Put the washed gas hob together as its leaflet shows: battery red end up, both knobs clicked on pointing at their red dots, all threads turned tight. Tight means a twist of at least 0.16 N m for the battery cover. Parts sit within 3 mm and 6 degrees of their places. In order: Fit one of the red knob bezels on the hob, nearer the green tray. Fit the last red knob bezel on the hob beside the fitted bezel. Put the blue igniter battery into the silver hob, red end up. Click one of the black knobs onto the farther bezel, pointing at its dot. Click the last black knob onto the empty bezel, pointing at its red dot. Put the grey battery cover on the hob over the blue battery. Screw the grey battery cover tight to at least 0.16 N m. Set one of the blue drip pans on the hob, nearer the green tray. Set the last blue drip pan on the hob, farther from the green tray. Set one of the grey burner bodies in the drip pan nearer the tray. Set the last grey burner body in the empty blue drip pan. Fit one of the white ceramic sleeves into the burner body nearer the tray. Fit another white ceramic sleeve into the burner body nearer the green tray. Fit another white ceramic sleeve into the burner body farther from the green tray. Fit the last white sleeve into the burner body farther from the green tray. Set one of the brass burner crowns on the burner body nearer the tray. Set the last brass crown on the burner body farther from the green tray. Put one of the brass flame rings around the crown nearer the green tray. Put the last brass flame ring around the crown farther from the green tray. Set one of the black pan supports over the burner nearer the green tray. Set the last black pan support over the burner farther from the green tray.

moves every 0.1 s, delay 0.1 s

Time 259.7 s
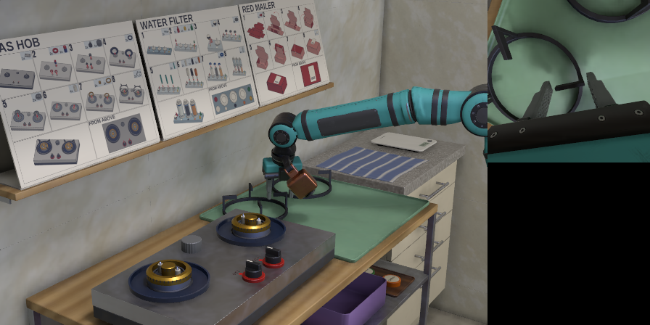C518 R527695759496597524599500516057

R501498500500500500460
R501498500500500500460
R501498500500500500460
R501498500500500500490
R501498500500500500490
R501498500500500500490
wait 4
R502492497
R503485494499500500500
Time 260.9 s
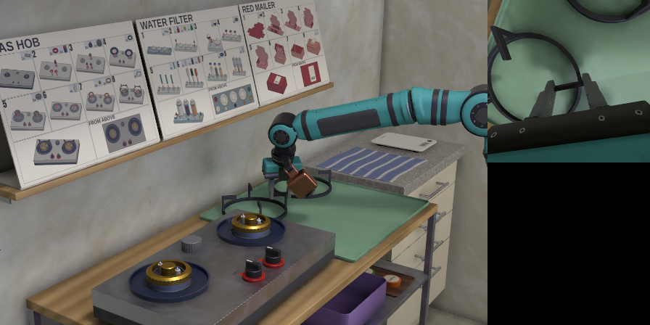C518 R527695759496597524599500517044

R505476487
R506469481498500501500
R508461472497500501500
R508455465
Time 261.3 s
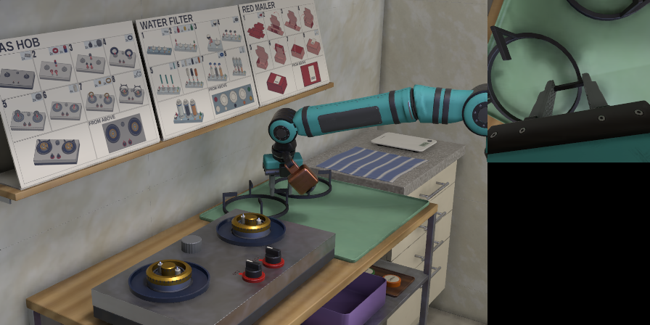C518 R528690756497597523599499517044

R506451456
R504449449498501501500
R501452442
R498458437498501501500
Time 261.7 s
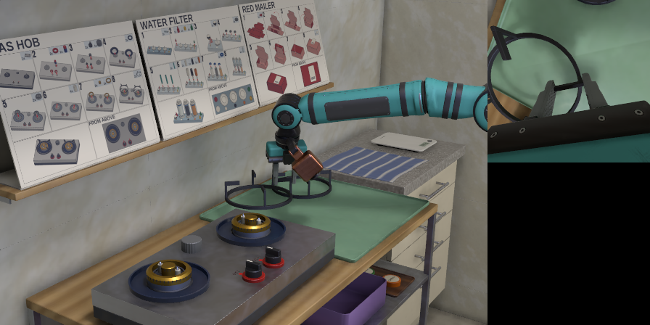C518 R530677744497598521599499517044

R495466430497500501500
R494473424
R493478421496499501500
R493483421
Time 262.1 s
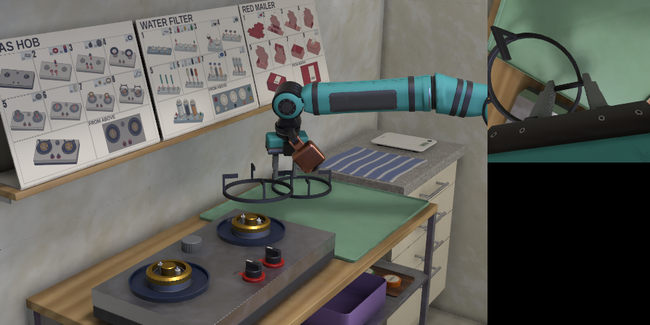C518 R528665723498598519599499516044

R494488425497498501500
R494495430499498501500
R495503436501498502500
R495511441503498502500
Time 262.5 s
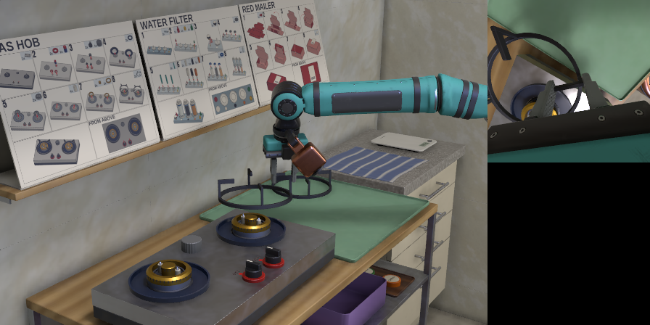C518 R526662700498599517598499517044

R495516449504498502500
R495518456504498502500
R496516466504499502500
R498513474
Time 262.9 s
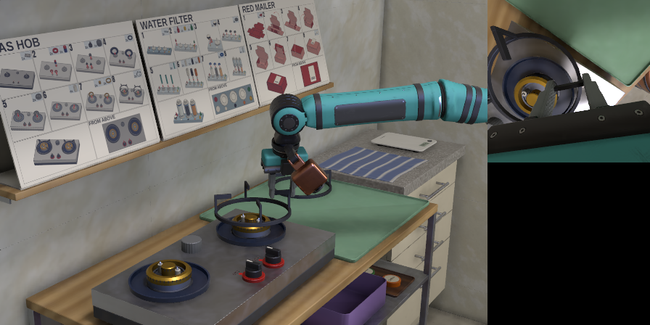C518 R524666683496598521598500519044

R499507484
hold
hold
hold
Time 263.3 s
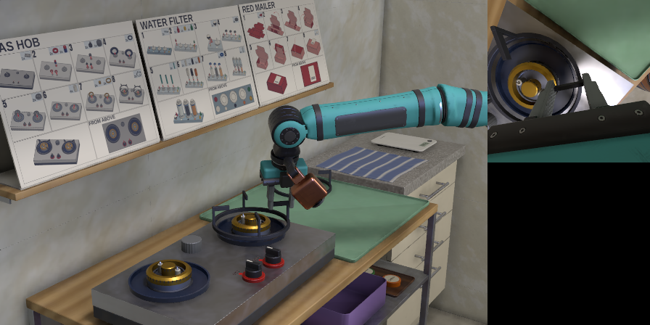C518 R523670677496597523598500520044

hold
R501499501
R501501501
R501503501
R501504501
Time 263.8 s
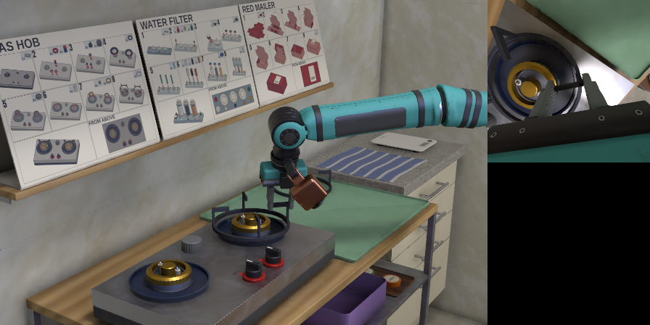C518 R523671677496597523598500520044

R501504501
R501504501500500502500
R501505500
R501505500
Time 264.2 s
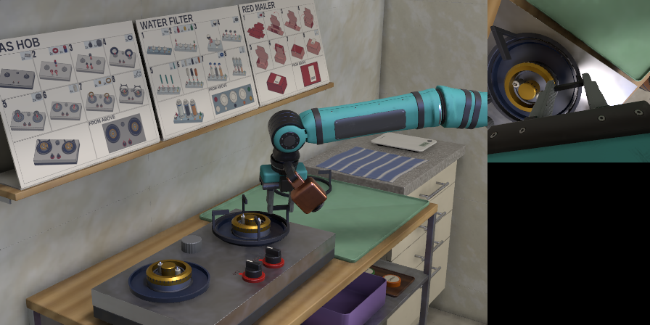C518 R523673677495597523598500520044

R501504500
R501503500
hold
hold
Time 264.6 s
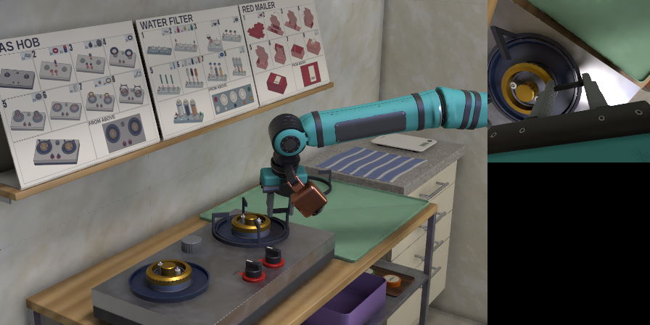C518 R523675677495597523598500520044

R502498500
hold
hold
R501499500500500500511
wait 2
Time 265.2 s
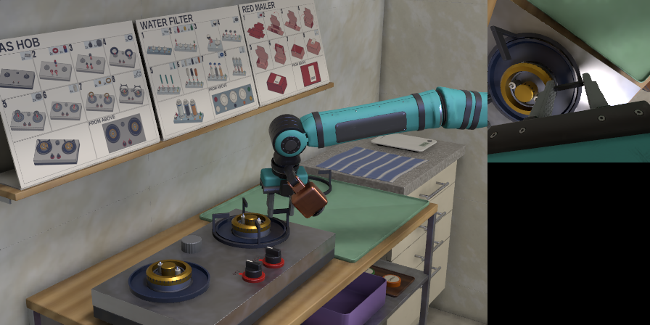C518 R523675677495597524598500520054

hold
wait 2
R501491501
R502483501
R502477503
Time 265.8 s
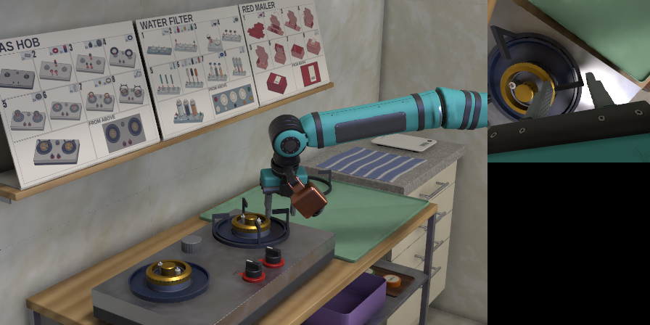C518 R523675677495597524598500520055

R504477507
R506483518
R511490530
R516498546
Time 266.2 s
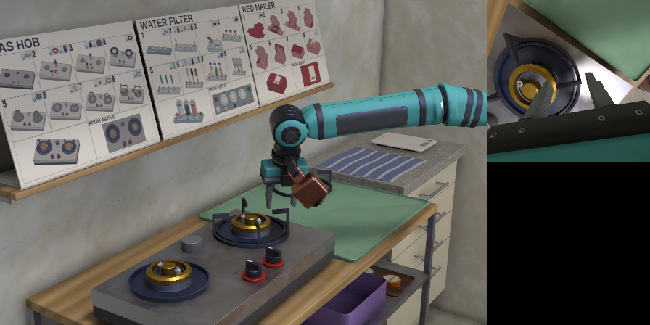C518 R524669678495597524598500520055

R520503558
R524506570
R526509576
R527510580500501500500
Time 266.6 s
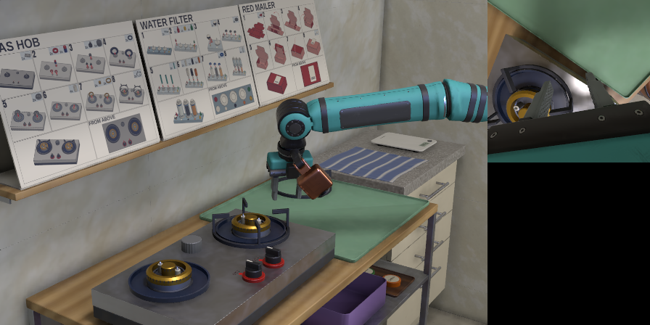C518 R529669694495597523598500520055

R528511582
R529511583
R528511584501501500500
R528512583
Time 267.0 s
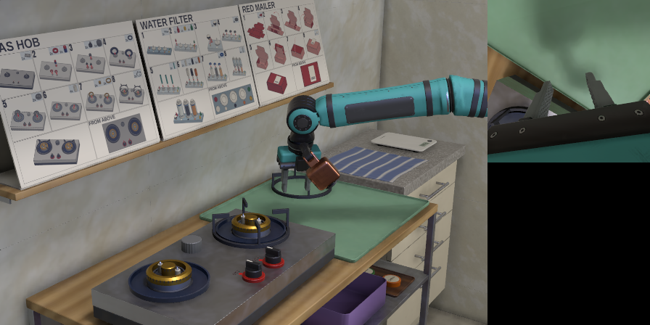C518 R537673719495597523598501519055

R528511583501501500500
R529511583
R529511584501501500500
R528511584
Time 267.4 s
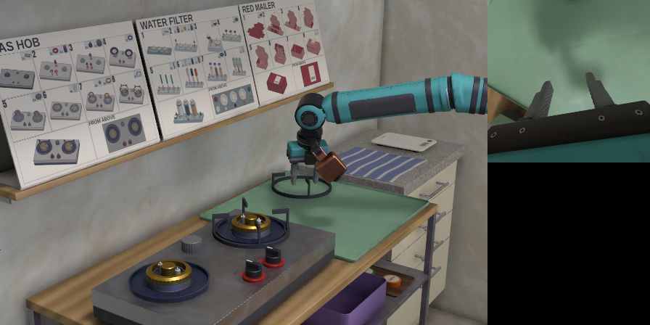C518 R545677744495597523598500519055

R528511584501502500500
R528511583
R528511583
R527512582
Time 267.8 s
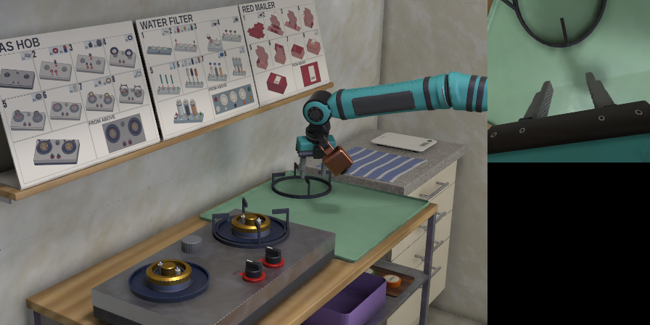C518 R553681769496597523598500517055

R527512581
R525510575
R522509566
R518507553
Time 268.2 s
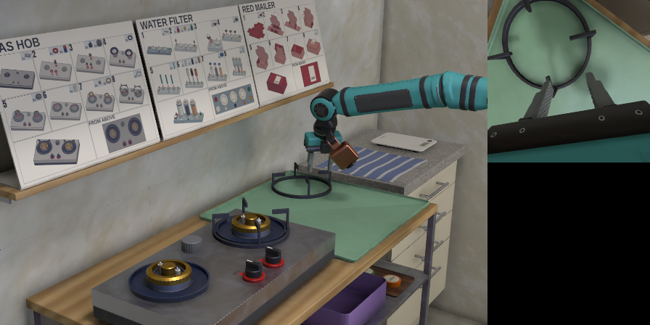C518 R561685794496597523599500517055

R514504540501501500500
R509503525
R505501513
hold
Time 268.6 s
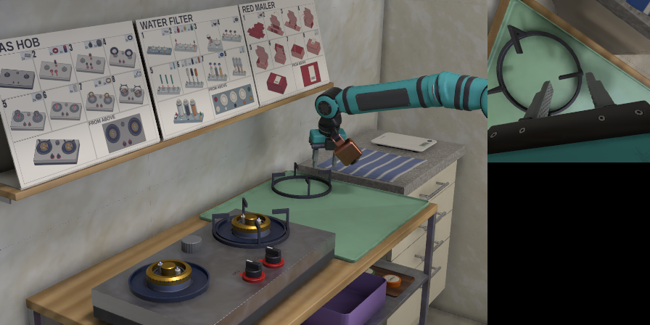C518 R566687809496597524599500516055

hold
hold
R500498499500500500500
R500499499500500500503
R500503499
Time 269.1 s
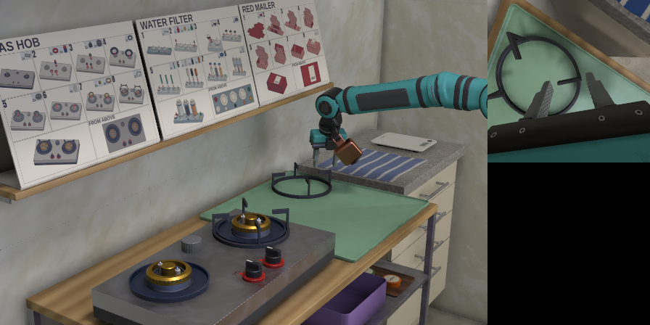C518 R566687810496597524599500516055

R500508500
R500514500
R500517499
R501517499
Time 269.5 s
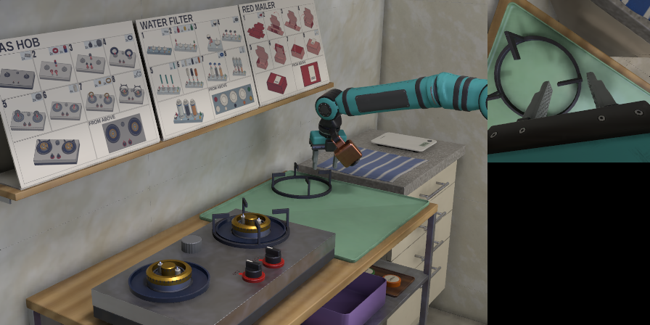C518 R566689810496597524599500516058

R501513499
R501508499
hold
hold
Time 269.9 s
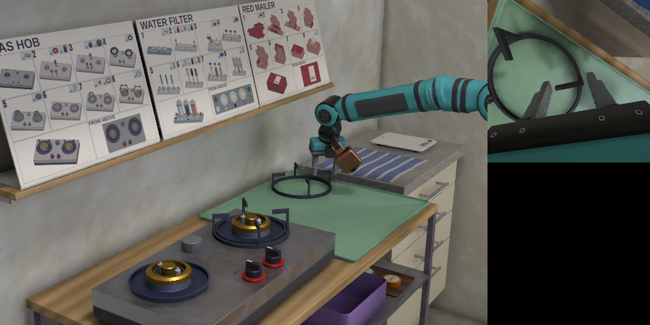C518 R566694810496597524599500516058

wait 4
R500499499
hold
hold
R500499499500500500460
R500498499500500500460
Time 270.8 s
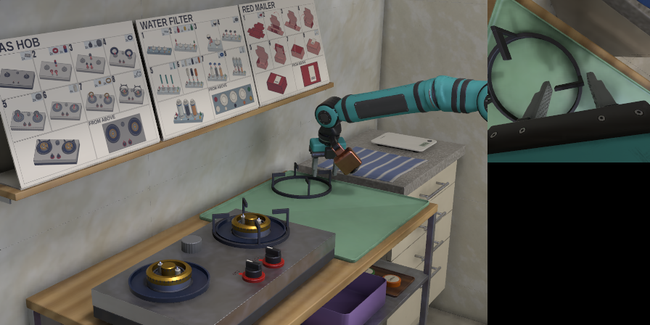C518 R566695810496597524599500516058

R500498499500500500460
R501498499500500500490
R501498499500500500490
R501498499500500500490
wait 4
R498495493
R496491485
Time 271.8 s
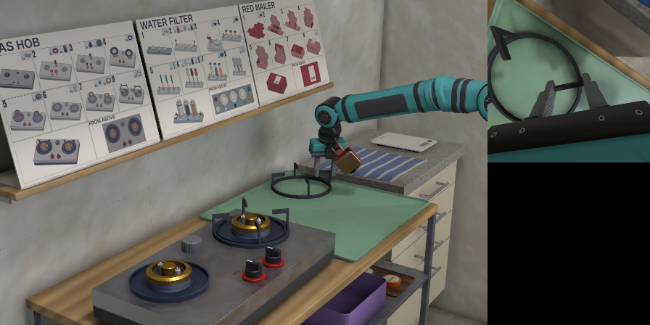C518 R566695810496597524599500516044

R492486475499500500500
R489482466
R484476456
R481472448499499501500
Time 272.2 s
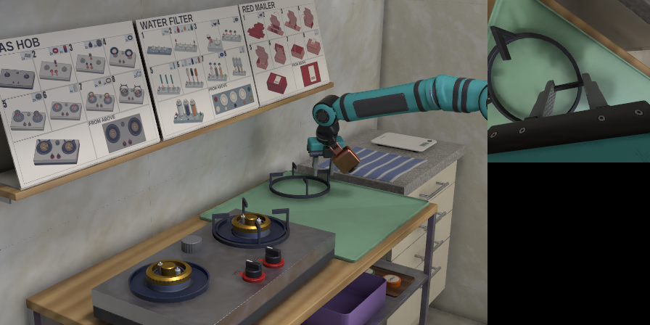C518 R564692803497597523599499516044

R476468440
R472465434
R469462430499499502500
R467460428
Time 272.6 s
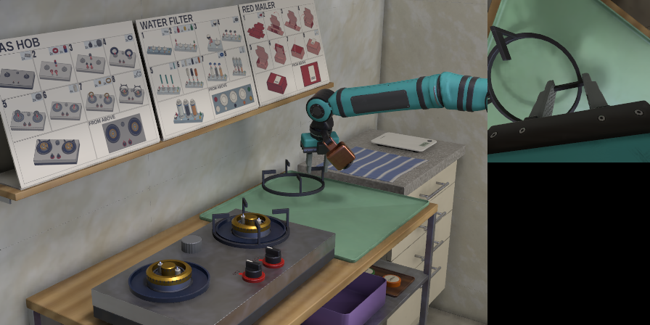C518 R557683785497597523599499517044

R465460427499498502500
R465461427
R464462426
R465463425
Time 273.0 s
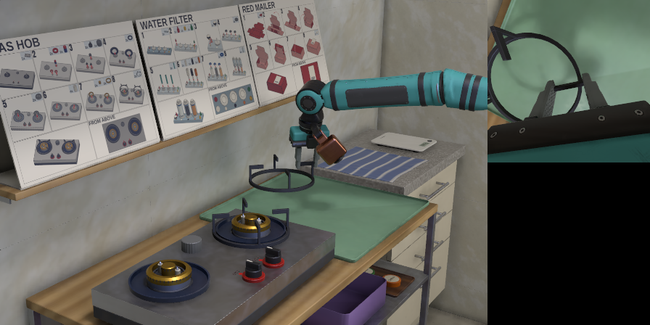C518 R546671763496597522598499518044

R466466423498500501500
R468469422
R469473420497501501500
R470477419497502501500
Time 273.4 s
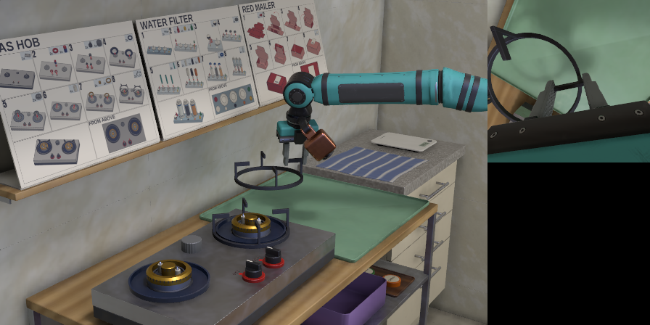C518 R536662740497598521598499518044

R470480417496502501500
R470484417496502500500
R469487417
R468490418497501501500
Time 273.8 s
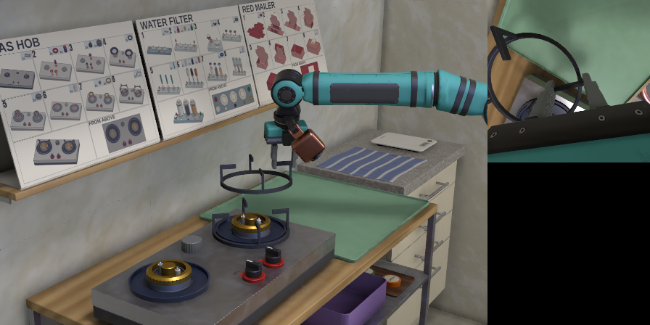C518 R526656715498598518599499516044

R466492418
R464494419499500502500
R462496420500499501500
R461497421501498501500
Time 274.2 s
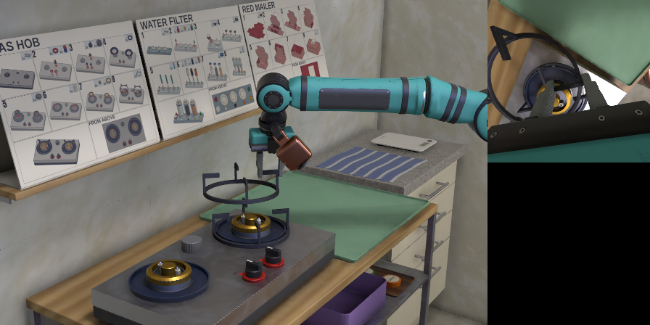C518 R516654690498599517599500515044

R460499421502498501500
R460500421502498502500
R460502421502497502500
R461504422502497502500
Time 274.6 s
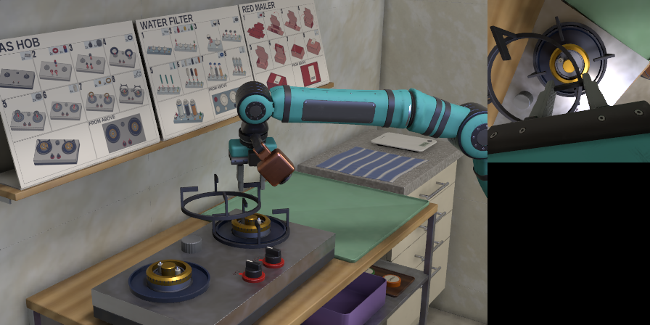C518 R503655666497598519599499517044

R461506422502497502500
R462508422503498502500
R464511422
R467514423502499501500
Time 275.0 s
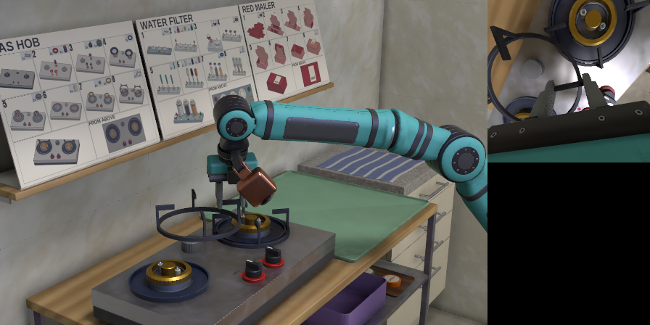C518 R491657642496598522598500520044

R472517428
R476519434501500501500
R481520444
R486519453
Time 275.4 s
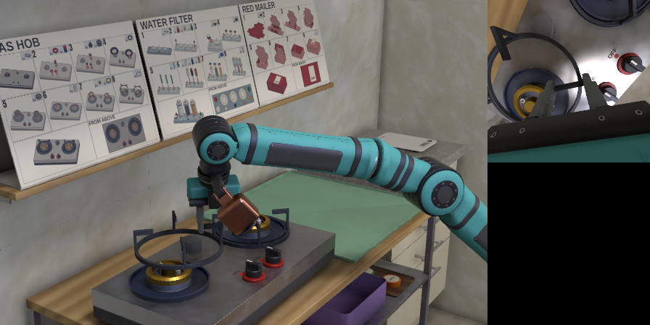C518 R481663620496597523598499520044

R491518465
R494516475
R497511485500501501500
hold
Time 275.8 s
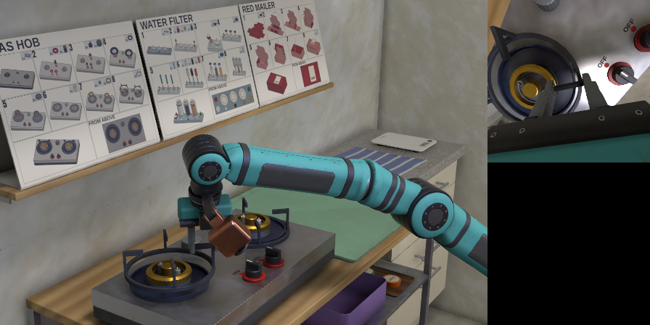C518 R478669608496597524598499520044

hold
R502498499500500502500
R502497500
hold
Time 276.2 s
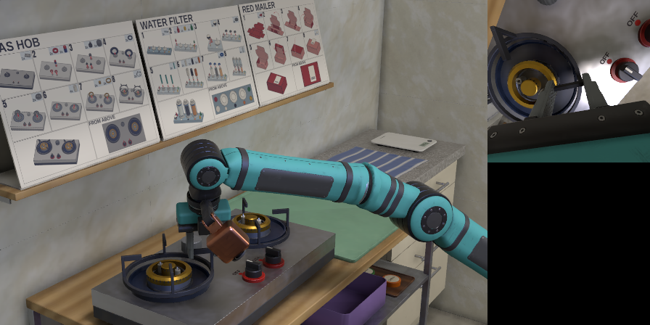C518 R478670607496597524598499519044

hold
hold
R501500501
R501501502
R501503502
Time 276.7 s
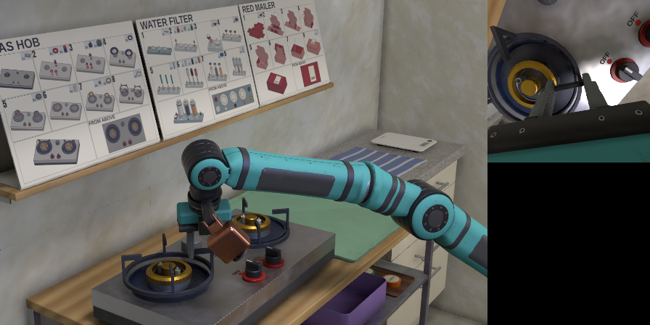C518 R478670607495597524598500520044

R501504501
R502504500
R502505500
R502505500
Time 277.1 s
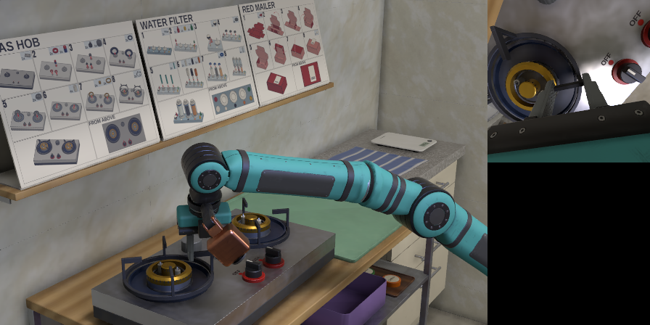C518 R478673608495597524598500520044

R501504500
R501503500
R501502500
hold
